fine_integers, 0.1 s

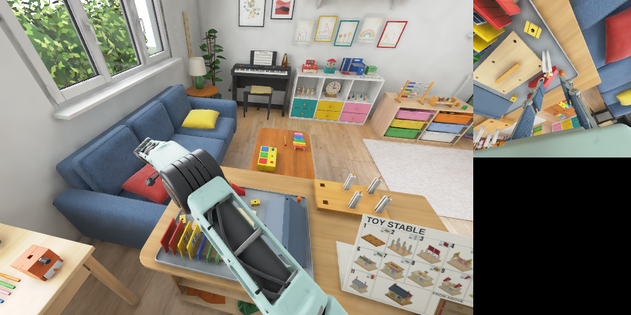R 523 500 179, 37 -15 -92, 36 93 -1, 40. Base. Camera 3 154 810, 75 17 -63, 22 -98 0
52306,50027,17880,5036,26881,-1133,4017,0,0,0

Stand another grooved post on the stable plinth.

52073,49851,17408,5717,26760,-1282,4017,0,17,0
